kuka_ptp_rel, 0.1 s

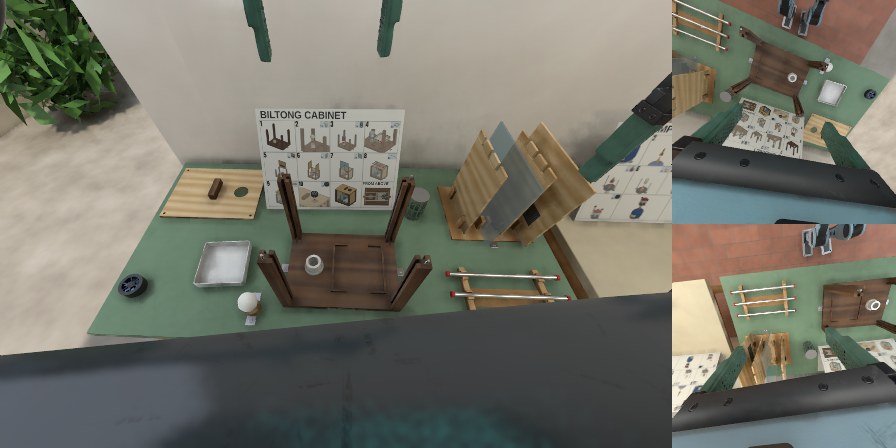R joints 15 114 26 122 -58 95 -141, 326 -378 449, 0 0 -100, 0 100 0, 110. L joints 131 2 -71 71 -72 115 -103, 432 -23 544, 0 0 -100, 0 100 0, 110. Torso joints 471. Base. Head -5 55. Camera 142 -7 640, 57 -5 -82, -9 -100 0

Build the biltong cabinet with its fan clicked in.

R: PTP_REL {A1 -0.09, A2 0.23, A3 0.13, A4 0.08, A5 0.15, A6 -0.13, A7 0.14}
L: PTP_REL {A1 -0.04, A2 0.25, A3 0.06, A4 0.28, A5 0.05, A6 -0.01, A7 0.06}
SET_base({forward 3.3, left -8.5, turn_left 0.55})
